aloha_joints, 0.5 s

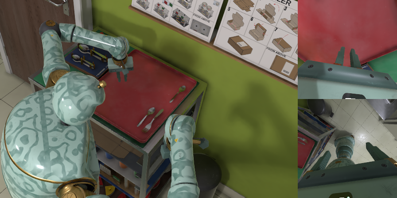R joints 132 38 -99 116 -96 110 -140, 386 -141 1151, 0 0 -100, 0 -100 0, 110. L joints 78 97 -78 123 113 -93 -45, 350 459 965, 10 1 -99, -98 16 -10, 18. Torso joints 321. Base. Camera 74 -727 2225, 22 62 -75, 96 -26 7
[1.359, 1.699, -1.354, 2.145, 1.966, -1.619, -0.784, 0.16, 2.300, 0.671, -1.728, 2.017, -1.678, 1.919, -2.451, 1.00, 0.321, 0.000, 0.000, 0.000]

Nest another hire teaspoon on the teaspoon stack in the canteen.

[1.482, 1.258, -1.438, 2.248, 1.952, -1.886, -0.643, 0.16, 2.300, 0.672, -1.727, 2.017, -1.678, 1.918, -2.452, 1.00, 0.321, 0.000, 0.000, 0.000]
